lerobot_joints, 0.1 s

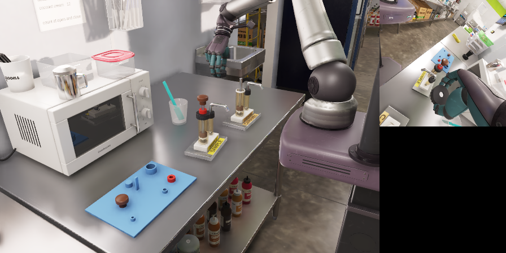R joints 49 45 20 70 17 89 -126, 493 -228 267, 0 1 -100, -1 100 1, 43, tips 15 16 124, 23 75 125, 6 74 125, -10 42 56, -22 42 51. Torso joints 811. Base. Camera -24 889 660, 45 -76 -46, -87 -50 -3
{"j1.pos": 48.6, "j2.pos": 44.8, "j3.pos": 19.5, "j4.pos": 69.6, "j5.pos": 17.4, "j6.pos": 88.7, "j7.pos": -126.0, "grip.pos": 45, "thumb_x.pos": 15.0, "thumb_y.pos": 16.4, "thumb_z.pos": 124.3, "index_x.pos": 23.5, "index_y.pos": 75.0, "index_z.pos": 125.4, "middle_x.pos": 6.0, "middle_y.pos": 74.4, "middle_z.pos": 125.2, "ring_x.pos": -10.4, "ring_y.pos": 42.5, "ring_z.pos": 55.7, "little_x.pos": -22.0, "little_y.pos": 41.7, "little_z.pos": 50.8, "t1.pos": 811.0, "forward.pos": 0.0, "left.pos": 0.0, "turn_left.pos": 0.0}

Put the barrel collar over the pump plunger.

{"j1.pos": 55.2, "j2.pos": 46.0, "j3.pos": 16.4, "j4.pos": 68.2, "j5.pos": 19.3, "j6.pos": 87.5, "j7.pos": -125.4, "grip.pos": 30, "thumb_x.pos": 16.1, "thumb_y.pos": 34.5, "thumb_z.pos": 121.2, "index_x.pos": 22.8, "index_y.pos": 65.6, "index_z.pos": 123.2, "middle_x.pos": 5.5, "middle_y.pos": 65.2, "middle_z.pos": 122.2, "ring_x.pos": -10.6, "ring_y.pos": 42.7, "ring_z.pos": 55.5, "little_x.pos": -21.5, "little_y.pos": 41.7, "little_z.pos": 50.7, "t1.pos": 811.1, "forward.pos": 0.0, "left.pos": 0.1, "turn_left.pos": 0.0}
